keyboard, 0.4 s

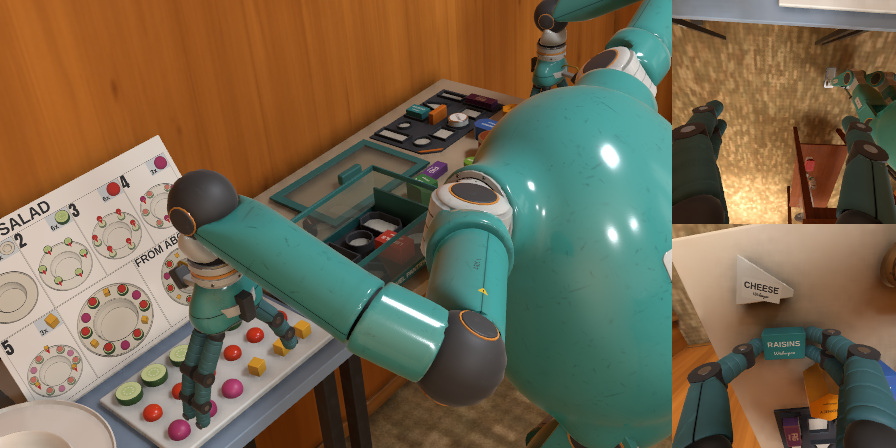R 358 938 1760, 0 100 0, -73 0 -68, 43, tips 0 -31 145, 12 30 147, -12 30 147. L -190 706 777, 1 100 0, 67 0 74, 126, tips 0 75 145, 12 -74 147, -12 -74 147. Base. Camera 960, -6 55 83, 99 12 0

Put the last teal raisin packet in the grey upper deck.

R> r9 x18 thumb 0 15 -6 index 0 -10 -3 middle 0 -11 -4
